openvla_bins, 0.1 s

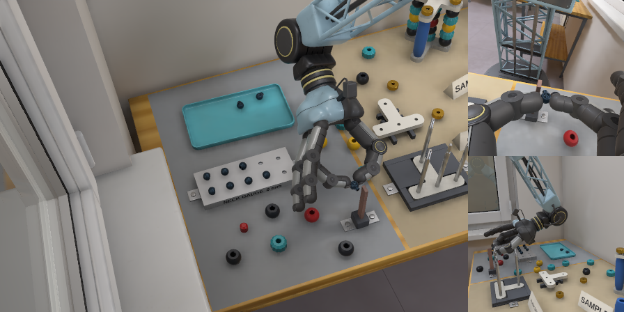R 204 47 1011, 28 93 -24, -94 21 -27, 7, tips 0 -16 158, 30 95 176, 0 14 160, -30 95 176. Base. Camera 1715, -8 -62 -78

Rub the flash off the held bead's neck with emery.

127 127 129 128 128 128 0 128 128 128 128 128 128 128 128 128 128 128 128 128 128 128
